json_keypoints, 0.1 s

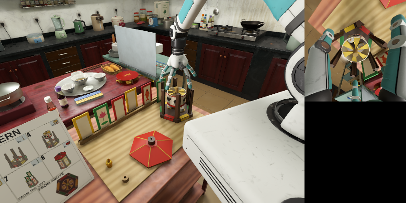R 663 -59 223, 0 -2 -100, 95 31 -1, 158, tips 0 -90 147, 110 -36 131, 53 72 147, -52 72 147, -106 -35 135. Base. Camera -47 360 642, 77 -29 -56, -38 -93 -3
{"arm": {"points": [662.9, -56.7, 342.8, 578.1, -87.0, 223.5, 747.4, -31.7, 222.1], "thumb": [0.0, -90.0, 147.0], "index": [109.9, -35.5, 131.4], "middle": [52.7, 71.7, 147.0], "ring": [-52.3, 72.0, 147.0], "little": [-106.2, -34.6, 134.7]}, "base": [0.0, 0.0, 0.000]}

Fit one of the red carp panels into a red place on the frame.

{"arm": {"points": [663.8, -52.1, 343.8, 578.9, -82.0, 224.5, 748.2, -26.8, 223.1], "thumb": [0.0, -86.0, 147.0], "index": [112.7, -36.1, 129.4], "middle": [50.7, 69.7, 147.0], "ring": [-50.3, 70.0, 147.0], "little": [-112.4, -36.8, 129.0]}}
